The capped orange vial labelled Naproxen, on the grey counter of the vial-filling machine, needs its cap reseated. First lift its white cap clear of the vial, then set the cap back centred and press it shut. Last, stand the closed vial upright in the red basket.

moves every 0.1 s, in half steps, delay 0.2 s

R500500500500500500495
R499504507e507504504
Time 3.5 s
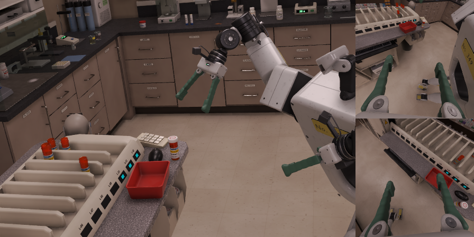C523 R492663661442573465439489578124e559627755 L566675562452554569583501556124e633673454

R499510518500502500489e521508510
R500518537499506501500e520530520
R499526558497510500500
R498528562497510500495
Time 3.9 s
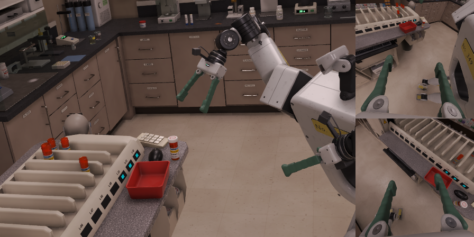C523 R492665665441573466440489580113e562631757 L566675562453554569583500556124e633673454

R496526552499510501500
R498520540500508500500e516532515
R499516535501506499500e567494509
R500516534501506499500e616464504
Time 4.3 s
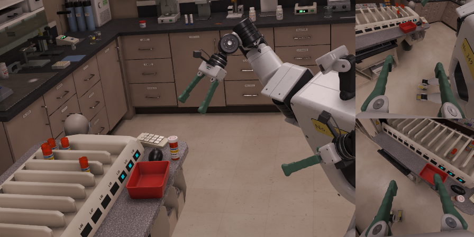C523 R491671677439572468446491583108e562645763 L565675562453554569583500556124e633673454

R502516538500508500495e637450491
R500518542499508501500e633450479
R499520544497506503500e607470479
R498520542497506503500
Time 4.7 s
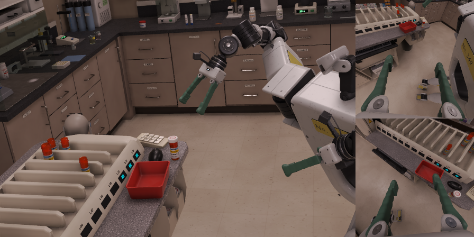C523 R491675685437572471450491586103e588635761 L566675562452554569583501556124e632673454

R498522545497508500494e523534511
R496530561497510500500e520550514
R495538582499514501494e538556512
R498544593497516500500e545558508
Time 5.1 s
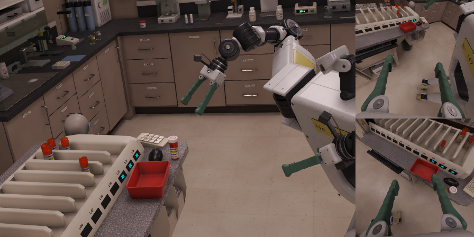C523 R491680696435571473455493589097e598641762 L565675562453554569583500556124e633673454

R500544595497516500495e531576514
R498546593499516501500e510598518
R493550593499518501495e513586510
R491554592497518500500e521560498
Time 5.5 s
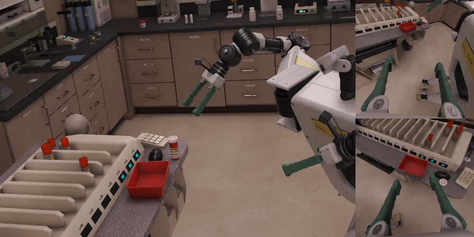C523 R490690716431569478466495594086e605659766 L566675562452554569583501556124e633673454

R493556588499518499495
R491560581497518500500
R488568575497520500500
R484572560499518501500
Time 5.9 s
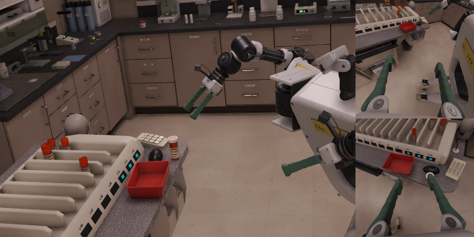C523 R488703736429569485478498597076e611672765 L566675562452554569583501556124e633673454

R481574543499516501500e497544497
R483558523499512501500e496536499
R487536507500508500500e493520501
R494516500
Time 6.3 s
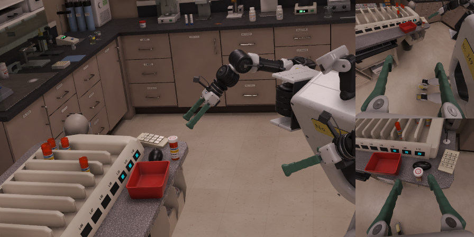C523 R484718745427568491489500599076e612681764 L565675562452554569583501556124e633673454

R499504499
hold
hold
R493506501
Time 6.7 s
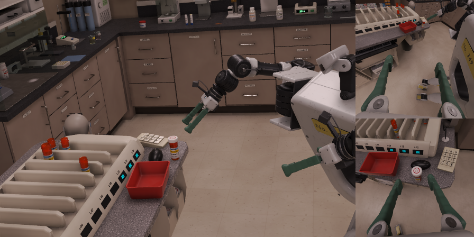C523 R484720745427568493490500600076e611682764 L566675562453554569583500556124e633673454

R486514500
R473524502
R462534502500502500489
R458540500
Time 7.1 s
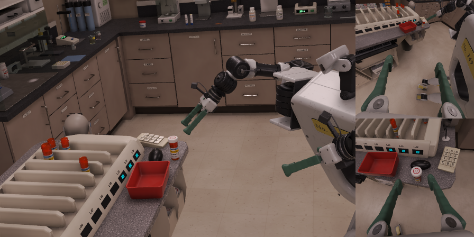C523 R480724746427568493491500600076e608683765 L566675562452554569583501556124e633673454

R458538500e463522506
R459538502
R462536502
R472528500
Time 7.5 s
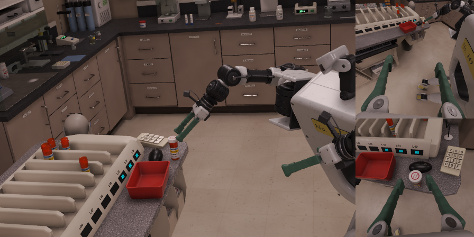C523 R471732746427568493491500600065e599687767 L566675562452554569583501556124e633673454

R483518500
hold
hold
R500498500
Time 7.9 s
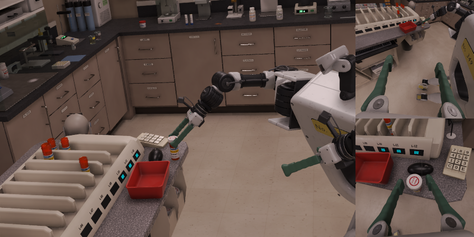C523 R467737746427568494491500600065e595688767 L565675562452554569583501556124e633673454

R500500500500500500460
R500500500500500500460
R500500500500500500460
R500500500500500500460
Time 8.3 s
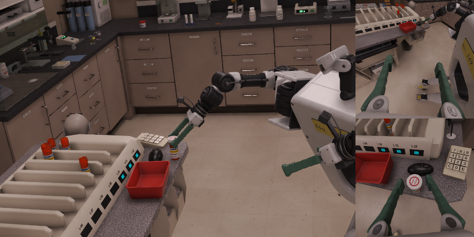C523 R467737746427568494491500600054e595688767 L566675562452554569583501556124e633673454

R500500500500500500460
hold
hold
hold
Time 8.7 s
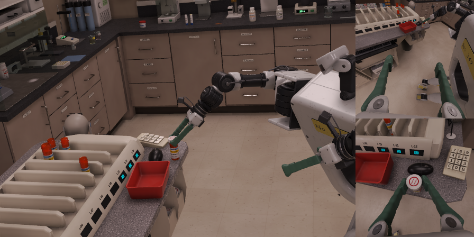C523 R467737746427568494491500600040e595688767 L566675562452554569583501556124e633673454

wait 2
R500488500 L492504506500500500496
R500472500500496500500e496494501 L480508514501498501491
R500450494500492500500e494486503 L462514527501496501500
R498428487500488500500e492472506 L445522539501494501495
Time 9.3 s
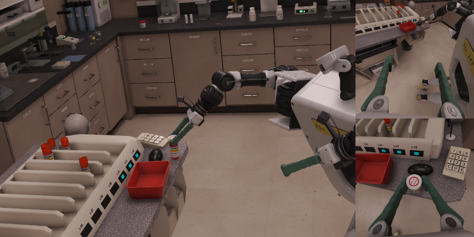C523 R467734746427568493490500600040e595687767 L564676564452554569582501557115e630673454

R497420469500482500500e480468506 L431526547503492503500
R495424445500478500500e469472506 L426530553503490503496
R495444422500476500500e466480506 L424530555503490503500
R495466408500476500500e460484503 L423530553504492504496
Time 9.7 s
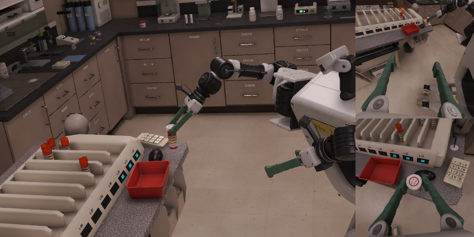C523 R466717739429568484478500598040e591681769 L550682574448552568579500561106e612676461

R495486400500476500500e456494502 L423532553504492504500
R496496395500478500500 L424530555503490506495
R495502397499478499500 L424528555503490506500
R495506397497478500500 L424530555504490504495
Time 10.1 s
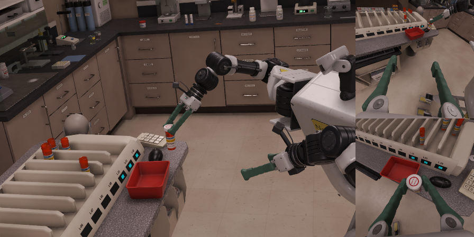C523 R465712717432568472461499592040e581678769 L533688586443549566576501565097e595682472

R496504395499478501500e445500496 L423530553504490504500
R496502395500478500500e433500494 L424530552501490504496
R495502397500478500500 L424530552501490504500
R496504398499478499500 L423530553504490504496
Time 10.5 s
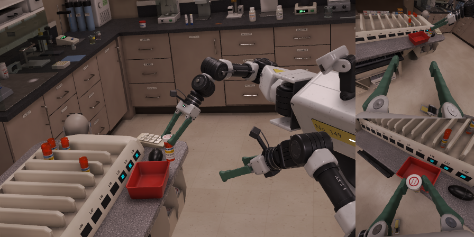C523 R464713697437568463448499586040e572677769 L518694596438547563572501569090e586688482

R497504397497478500500 L424536552504490504500
R496502398499478501500 L426536550504492504495
R496504398500478500500 L427538552504492504500
R496504395500480500500 L427542552504490504496
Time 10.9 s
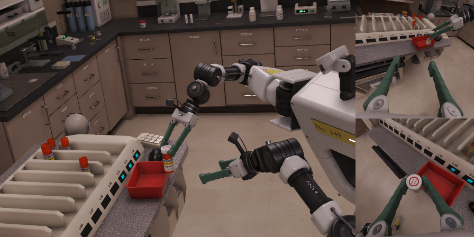C523 R463714671445568452433500575040e552674765 L499703610433544560567501574079e575697499

R495504397500480500500 L428546547503490506500
R496502398499478501500 L431548545503490506500
R498502405499480501500 L438548540504490504500
R499502418500484500500 L449546535504492504500
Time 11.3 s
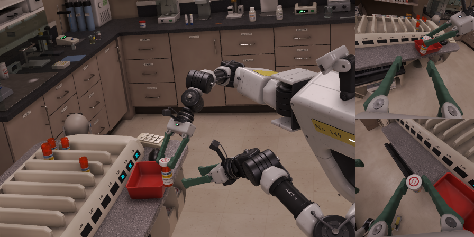C523 R462715651453569445424500565040e537672759 L485711619429541557563501578075e572703509

R498500442500488500500 L466536523
R498500465500492500500 L480522512503496503500
R501500484 L492510503
hold
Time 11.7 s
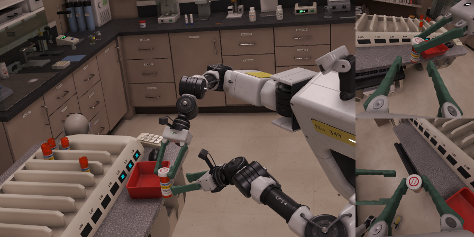C523 R462716634460569439416500555040e522671749 L475721626425539554559500581075e570709519

R500498500497500500500
R500500500
R500500500500500500500
hold
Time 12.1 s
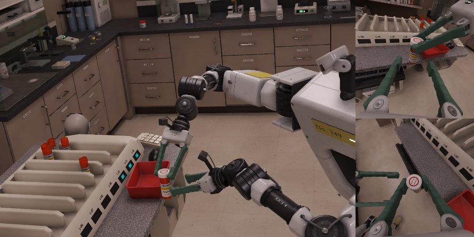C523 R462715634460568439416500555040e522671749 L475721626425538554558500581075e571710519

hold
L492504506
L480510514500500500482
L468516524
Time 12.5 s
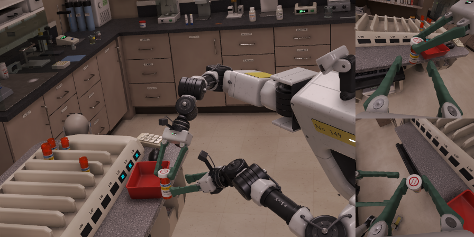C523 R462715634460568439416500555040e522671749 L475722627425538554558500581075e570710519

L458522532
L454524536
L455524534497500500500
L465518524
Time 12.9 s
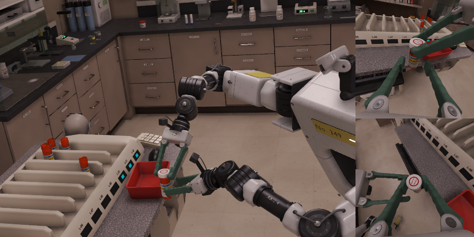C523 R462715634460568439416500555040e522671749 L466726633425538554558500581057e568709528

L478512514500500500500
L490506507
hold
hold
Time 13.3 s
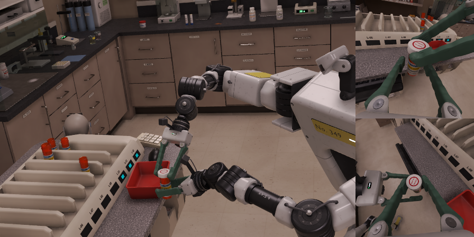C523 R462715634460568439416500555040e522671749 L460729637425539554559500581057e566707535

L500500500500500500460
L500500500500500500460
L500500500500500500460
L500500500500500500460
L500500500500500500460
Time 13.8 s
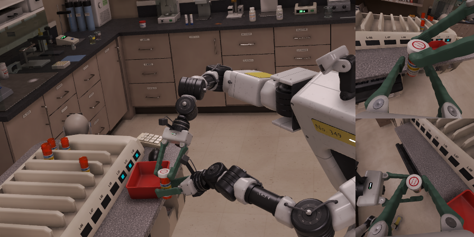C523 R462715634460568439416500555040e522671749 L460729637425539554559500581051e566707535

L500500500500500500467
hold
hold
hold
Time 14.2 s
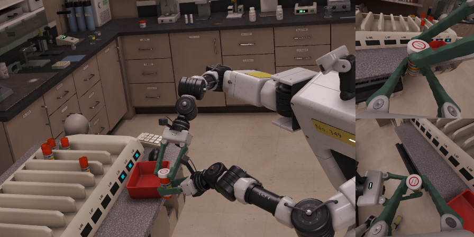C523 R462715634460568439416500555040e522671749 L460729637425539554559500581031e566707535

hold
R500492500
R500484500
R500476500
R500468500
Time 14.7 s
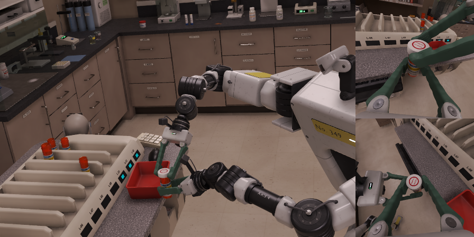C523 R462714634460569439416500555040e521671749 L460728637425538554559500581031e566707535

R500460497
R501466501
R501470501496500504500
R501474501490500507500
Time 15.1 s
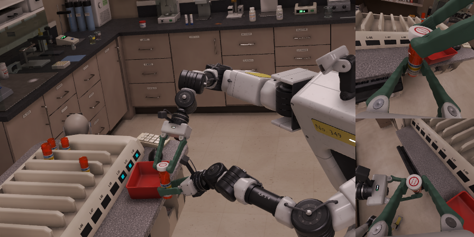C523 R462707634460568439416500555040e520670748 L460729637425539554559500581031e566707535

R503482503487500507500
R501490504489500506500
hold
R500500500
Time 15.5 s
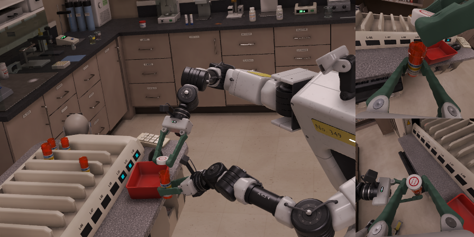C523 R462703634457562434416500555040e524670751 L460729637425539554559500581031e566707535

hold
hold
R500506500494500503500
R501516501490500507500
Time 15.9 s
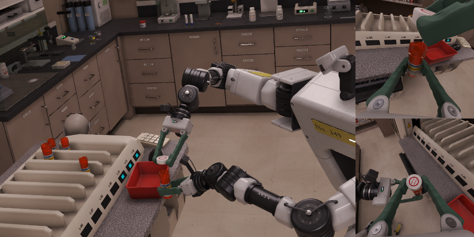C523 R462703635456561434416500555040e526670752 L460729637425539554559500581031e566707535

R501526501487500510500
R500532500487500507500
R499532501e521510512 Le501500499
R500528503
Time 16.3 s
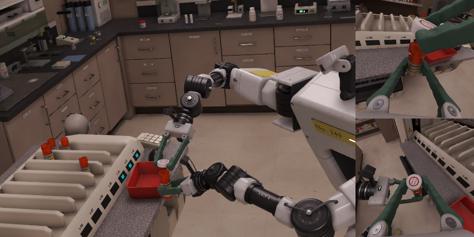C523 R462708634453553429416500555040e533671756 L460729637425539554559500581031e566707535

R499516499 L500500500
R500512497
R496506493
R493502490
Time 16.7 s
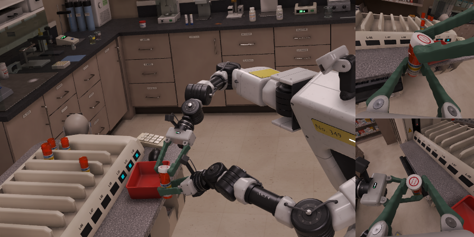C523 R462712634453552429416500555040e534673757 L460729637425539554559500581031e566707535

R496502493507500496500
R500504497515500490500
R501504499520500488500
R500506500518498490500
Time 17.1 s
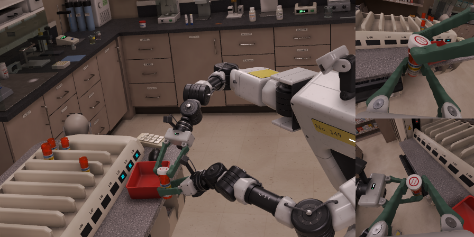C523 R461713633455556430416500555040e531672755 L460729637425539554558500581031e566707535

R500504500513494493500
R500502500506494497500
R499502501503504497500
R499504501503514497500
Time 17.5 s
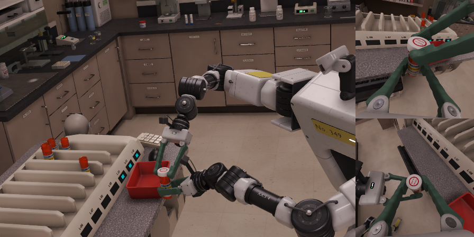C523 R462714634461566436415500552040e523671750 L460729637425539554558500581031e566707535

R500502500503512500500
hold
hold
hold
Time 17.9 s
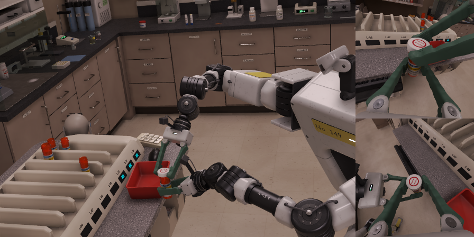C523 R462714634457568440419499558040e521671749 L460729637425539554559500581031e566707535

R500500500500500500515
hold
hold
R499500499
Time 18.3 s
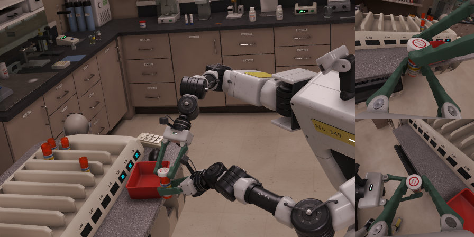C523 R462714634457568440418500558041e521671749 L460729637425539554559500581031e566707535

hold
hold
R500482497500498500500
R497448494501494499500
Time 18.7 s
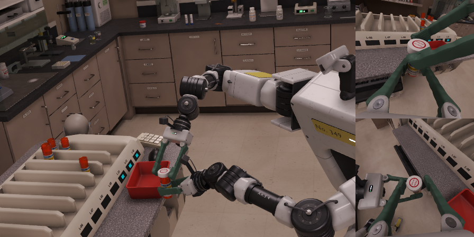C523 R462714634457568440419500558055e521671748 L460729637425539554559500581031e566707535

R497444494501492499500
R499472496
hold
R499500501
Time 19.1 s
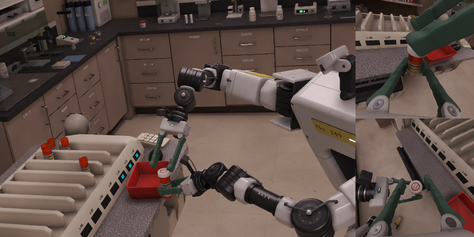C523 R461706633460568439416500554055e519669746 L460729637425539554559500581031e566707535

R499500501500500500465
hold
hold
hold
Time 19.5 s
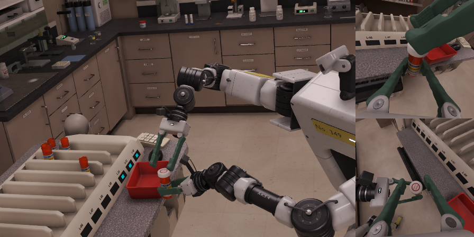C523 R461706633460568439416500554050e519669746 L460729637425539554559500581031e566707535

hold
hold
R500512500
R500532500
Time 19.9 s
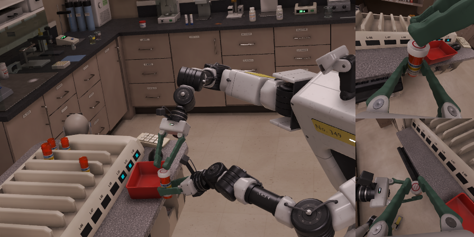C523 R461706633460568439416500554020e519669746 L460729637425539554559500581031e566707535

R500544500
R501546501
R503546503
R501544504
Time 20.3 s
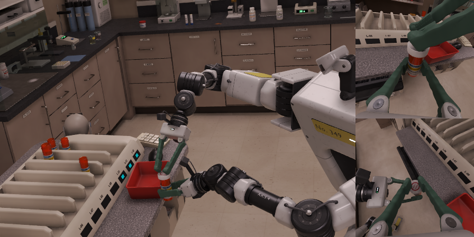C523 R461711632459567438416500554020e520670748 L460732637426540553559500581031e566708535

R501542504
hold
R503514503
R503488503
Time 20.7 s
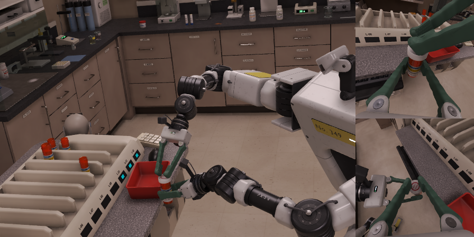C523 R461714632459567438416500554020e521671748 L460732637426541553559500581032e566708536

R503476500503500497535
R501476499
R500482497
R499490499
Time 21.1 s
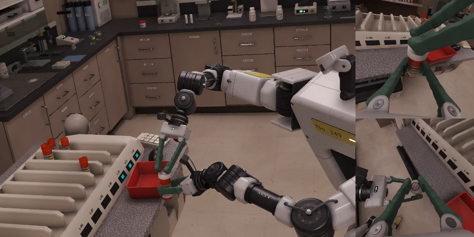C523 R461709633460568439416500555022e519670747 L460728637425538554559500581031e566707535

hold
hold
hold
hold
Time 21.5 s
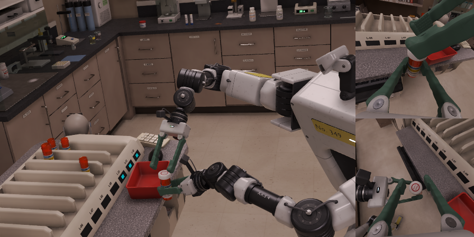C523 R461707633460568439416500555055e519669747 L460729637425539554559500581031e566707535

R504538504
R510570507500500500460
R507550507500500500460
R503516503499500501460
R501502501500500500460
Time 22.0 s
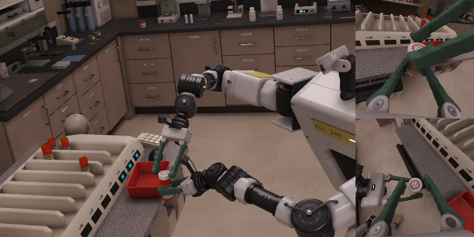C523 R462717634460569439416500555055e522671749 L460729637425539554559500581031e566707535

R503500500500500500460
R500500500500500500500
hold
R500494500
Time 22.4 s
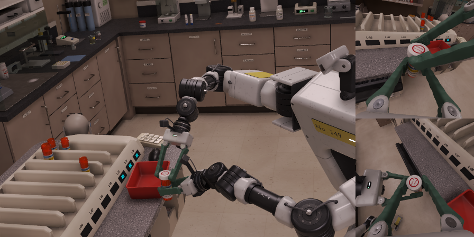C523 R462717634460568439416500555040e522671749 L461729637425539554559501581031e566707535

R500488500
hold
R500492500
hold
